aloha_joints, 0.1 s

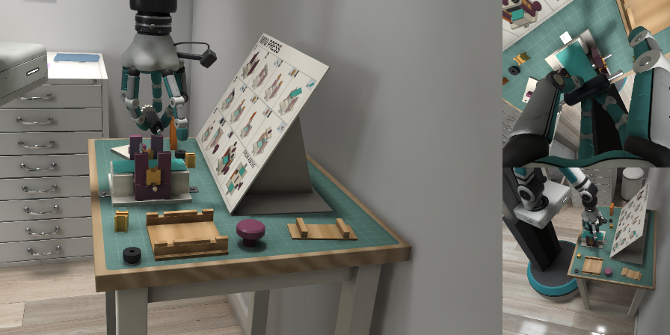R joints -8 5 136 0 38 164, 409 50 145, 0 0 -100, -91 -41 0, 22, tips 0 -20 147, 89 -29 145, 11 16 147, -11 15 146, -89 -29 145. Torso joints 654. Base. Camera 594 -854 411, -1 94 -35, 100 3 7
[-0.140, 0.087, 2.382, -0.004, 0.671, 2.864, 0.14, 0.000, -0.020, 0.147, 0.089, -0.029, 0.145, 0.011, 0.016, 0.147, -0.011, 0.015, 0.146, -0.089, -0.029, 0.145, 0.654, 0.000, 0.000, 0.000]

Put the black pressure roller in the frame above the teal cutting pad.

[-0.169, 0.094, 2.401, 0.007, 0.648, 2.884, 0.05, 0.000, -0.010, 0.143, 0.089, -0.029, 0.145, 0.008, 0.008, 0.143, -0.009, 0.008, 0.143, -0.089, -0.029, 0.145, 0.654, 0.000, 0.000, 0.000]
